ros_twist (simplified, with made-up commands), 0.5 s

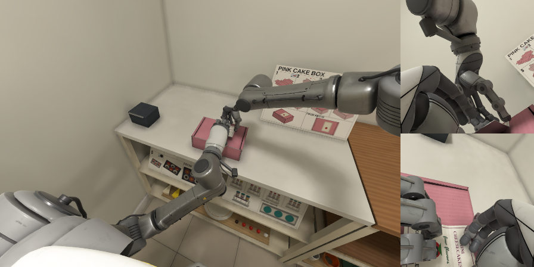R 690 134 954, -8 -13 -99, 54 83 -15, 39, tips 14 23 134, 26 78 134, 7 78 134, -11 79 131. L 614 144 978, 81 11 -57, -57 -7 -82, 21, tips 15 -30 135, 25 -68 136, 6 -68 136, -11 -68 131. Base. Head 25 43. Camera 130 35 1429, 66 30 -69, 42 -91 0

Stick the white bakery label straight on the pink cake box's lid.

right_twist: {linear: {x: -0.001, y: -0.001, z: 0.001}, angular: {x: 0.00, y: 0.00, z: 0.00}}
right_gripper: {position: 0.048}
right_thumb: {thumb_x: 0.000, thumb_y: 0.000, thumb_z: 0.000}
right_index: {index_x: 0.000, index_y: -0.004, index_z: 0.002}
right_middle: {middle_x: 0.000, middle_y: 0.000, middle_z: 0.000}
right_ring: {ring_x: 0.000, ring_y: 0.000, ring_z: 0.000}
left_twist: {linear: {x: -0.110, y: 0.068, z: 0.070}, angular: {x: 0.00, y: 0.00, z: 0.00}}
left_gripper: {position: 0.029}
left_thumb: {thumb_x: 0.000, thumb_y: 0.009, thumb_z: -0.001}
left_index: {index_x: 0.000, index_y: -0.011, index_z: 0.000}
left_middle: {middle_x: 0.000, middle_y: -0.011, middle_z: 0.000}
left_ring: {ring_x: 0.000, ring_y: -0.012, ring_z: 0.000}
cmd_vel: {linear: {x: 0.000, y: 0.000}, angular: {z: 0.000}}
head: {pan: 0.00, tilt: 0.00}
